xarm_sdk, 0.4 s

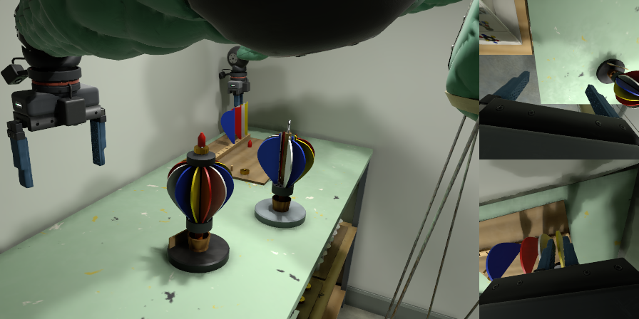R 1014 -406 126, -7 -2 -100, 24 -97 0, 17. L 580 621 291, -1 0 -100, 0 -100 0, 110. Base. Camera 14 948 547, 55 -76 -35, -80 -60 6
right.set_servo_cartesian([1014.1, -406.2, 126.3, -179.9, 3.9, 14.2])
right.set_gripper_position(128)
left.set_servo_cartesian([579.8, 621.1, 291.0, 179.8, 0.3, -0.2])
left.set_gripper_position(850)
base.move(0.0, 0.0, 0.0)

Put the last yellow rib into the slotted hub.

right.set_servo_cartesian([1013.9, -406.3, 126.8, -180.0, 3.8, 14.2])
right.set_gripper_position(0)
left.set_servo_cartesian([579.6, 620.9, 291.3, 179.8, 0.3, -0.2])
